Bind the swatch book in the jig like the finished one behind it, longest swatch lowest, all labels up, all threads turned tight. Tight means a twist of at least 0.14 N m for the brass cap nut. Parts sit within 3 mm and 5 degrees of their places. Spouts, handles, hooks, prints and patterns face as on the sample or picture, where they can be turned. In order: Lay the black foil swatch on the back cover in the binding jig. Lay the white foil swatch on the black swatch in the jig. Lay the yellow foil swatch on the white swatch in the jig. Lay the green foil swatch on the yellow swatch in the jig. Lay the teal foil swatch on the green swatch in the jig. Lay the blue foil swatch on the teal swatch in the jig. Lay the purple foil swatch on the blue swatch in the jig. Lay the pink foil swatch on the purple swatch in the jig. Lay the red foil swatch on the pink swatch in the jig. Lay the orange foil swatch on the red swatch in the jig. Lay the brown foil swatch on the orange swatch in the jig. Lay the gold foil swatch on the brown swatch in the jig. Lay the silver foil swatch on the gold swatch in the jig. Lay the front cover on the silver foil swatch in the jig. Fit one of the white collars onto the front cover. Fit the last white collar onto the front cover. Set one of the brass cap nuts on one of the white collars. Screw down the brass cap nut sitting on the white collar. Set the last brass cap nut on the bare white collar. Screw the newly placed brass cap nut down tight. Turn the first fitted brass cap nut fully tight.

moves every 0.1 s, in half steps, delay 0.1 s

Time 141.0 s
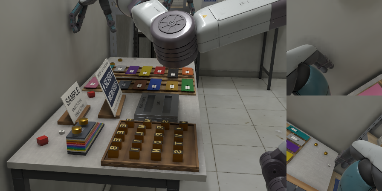C519 R545537674500600500401500515119t521486652i530630654m506630655e649402654 L451539558499600500599501485119t522514652i530370654m506370654e518533458

hold
B497503500
B489509500
B479518500
B470525500
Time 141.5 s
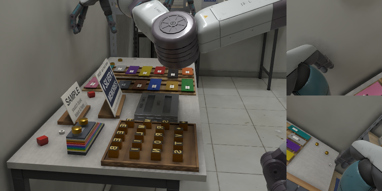C519 R546538672501600500401501515119t521486652i530630654m506630655e651402652 L453540556500600499599500485119t522514652i530370654m506370654e520533456

B466529500
B466528500
B471524500
B480516500
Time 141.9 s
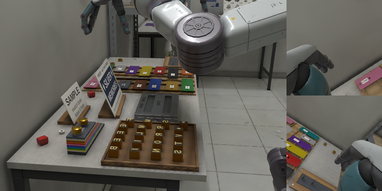C519 R560536657500600501401500515119t521486652i530630654m506630655e663402639 L466538541499600500599501485119t522514652i530370654m506370654e531533443

B492507500
hold
hold
hold
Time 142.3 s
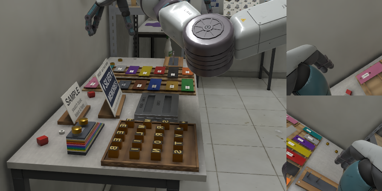C519 R562537654500600501401500515119t521486652i530630654m506630655e667402633 L469539538499600500599501485119t522514652i530370654m506370654e536533437

hold
hold
hold
hold
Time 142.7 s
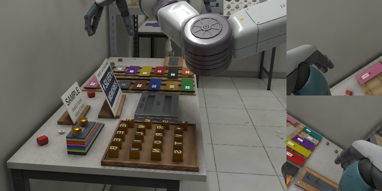C519 R562536654500600500401500515119t521486652i530630654m506630655e667402634 L469538538499600500599501485119t522514652i530370654m506370654e536533438

hold
hold
hold
hold
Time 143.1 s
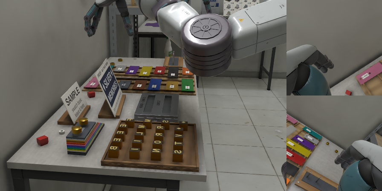C519 R562537654501600500401501515119t521486652i530630654m506630655e667402634 L468539538499600499599500485119t522514652i530370654m506370654e536533438

R500500498
R498504499500498502500
R495506497501496504500
R493508496501494506500
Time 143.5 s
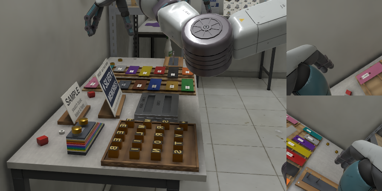C519 R562537654500600501401500514119t521486652i530630654m506630655e667402634 L469539538499600500599501485119t522514652i530370654m506370654e536533438

R492508492502492508500
R489510490502492510500
R487512489503490512500
R485514487503490514500
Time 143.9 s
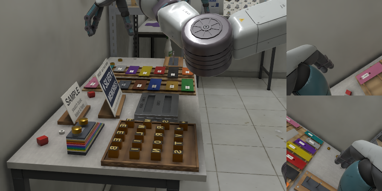C519 R559539652493600502401493509119t521486652i530630654m506630655e669406638 L469539538499600500599501485119t522514652i530370654m506370654e536533438

R482514486504490516500e519536535
R480512486506490517500e520540538
R480512486507490519500e521546542
R478512485509490520500e521550542
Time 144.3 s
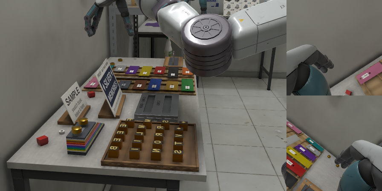C519 R555542650482598505402482500119t521486652i530630654m506630655e672413645 L469539538499600500599501485119t522514652i530370654m506370654e536533438

R473512484509492520500e519556545
R470508485509494520500e517560545
R466504486509496520500e517564545
R466502486509500520500e515570546
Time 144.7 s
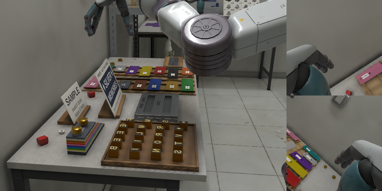C519 R548543647467594510406468493119t521486652i530630654m506630655e675424654 L469539538499600500599501485119t522514652i530370654m506370654e536533438

R464498488510502522500e513574546
R465494490509506520500e513578544
R463494493507508519500e510584543
R464494494506510517500e506588540
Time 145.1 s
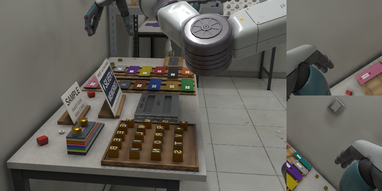C519 R540543645455587517411455493119t521486652i530630654m506630655e678438663 L469539538499600500599501485119t522514652i530370654m506370654e536533438

R466492496506512517500e503590538
R468492497505514513500e500592535
R473494498504516509500e497596532
R477500499505516505500e495598528
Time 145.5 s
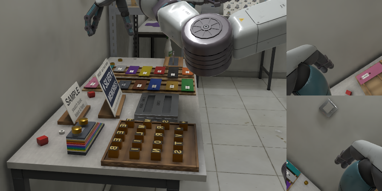C519 R533541644448582525416446500119t521486652i530630654m506630655e679457671 L469539538499600500599501485119t522514652i530370654m506370654e536533438

R482502500505516503500e494598524
R485506499502516500500e493598520
R489510497499516496500e487600515
R490514494499514494500
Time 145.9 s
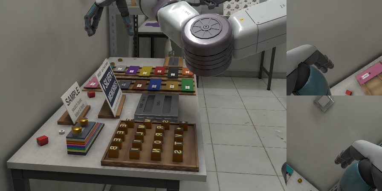C519 R530542645451581533416446509119t521486652i530630654m506630655e677477676 L469539538499600500599501485119t522514652i530370654m506370654e536533438

R492516492498514490500
R494518491495512489500
R495520487491510488500
R496520484488508486500
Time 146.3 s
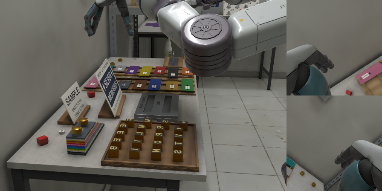C519 R529546643461585534414453518119t521486652i530630654m506630655e673498678 L469539538499600500599501485119t522514652i530370654m506370654e536533438

R497522480488506484500
R498522476488504484500e470582489
R497522472487500482500e470582487
R499522469487498482500e470578485
